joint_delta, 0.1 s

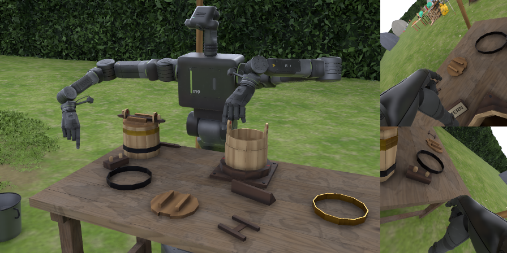R joints 78 85 -90 85 123 -52 -61, 426 -482 75, 0 0 -100, 70 71 0, 72, tips 15 -12 123, 15 106 124, 6 43 75, -10 40 67, -22 39 60. L joints 127 72 -110 129 82 -64 39, 407 241 250, 1 2 -100, -93 36 0, 72, tips 15 12 123, 16 -105 124, 6 -43 74, -10 -40 66, -21 -40 59. Torso joints 282. Base. Camera 1614 589 638, -87 -38 -31, -40 92 0

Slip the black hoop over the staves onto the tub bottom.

R500500500501499500501499t500501501i500500500m500500500r500500500l500500500 L500501500501499500500499t500500500i500500500m500500501l499500500 B501499492
